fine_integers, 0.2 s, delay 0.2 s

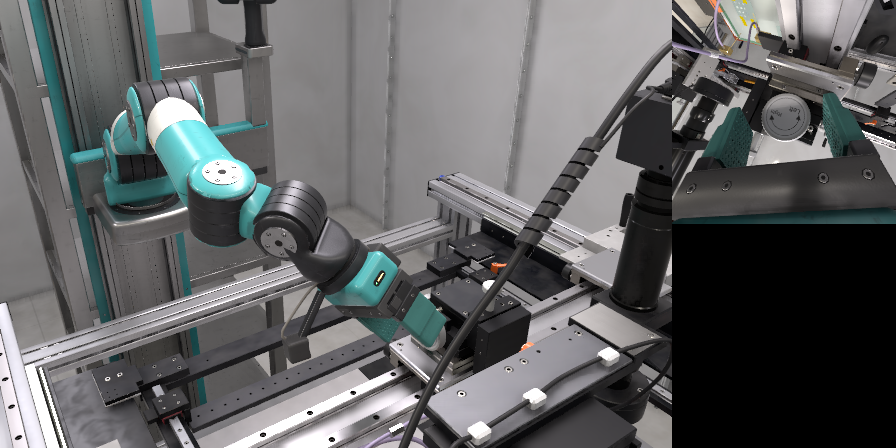R 905 9 1298, 39 58 -72, -87 -1 -49, 72. Camera 1342 -365 1726, -75 48 -46, 54 84 -1
90535,941,129781,-18186,15217,928,7192

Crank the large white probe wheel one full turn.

86738,-2805,133276,-17643,13738,-937,9392
